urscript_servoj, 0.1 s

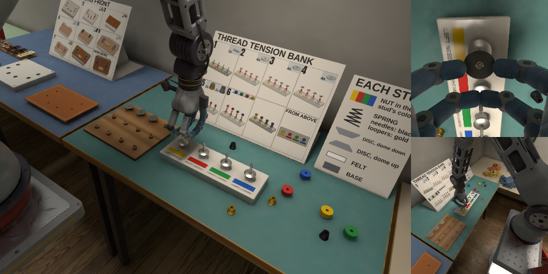R joints 8 44 118 0 18 -9, 641 -67 84, -1 0 -100, 100 1 -1, 25, tips 18 -20 132, 18 21 131, -18 6 131, -18 -6 131. Torso joints 573. Base. Camera 120 -429 575, 68 40 -62, 55 -84 6
servoj([0.1413, 0.7672, 2.0621, 0.0005, 0.3193, -0.1523])
rq_move(205)
set_thumb([0.018, -0.020, 0.132])
set_index([0.018, 0.021, 0.131])
set_middle([-0.018, 0.006, 0.131])
set_ring([-0.018, -0.006, 0.131])
set_torso([0.573])
set_base([0.000, 0.000, 0.0000])

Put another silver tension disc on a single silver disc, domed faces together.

servoj([0.1414, 0.7804, 2.0601, 0.0012, 0.3074, -0.1531])
rq_move(235)
set_thumb([0.018, -0.015, 0.129])
set_index([0.018, 0.014, 0.128])
set_middle([-0.018, 0.000, 0.128])
set_ring([-0.018, 0.000, 0.128])
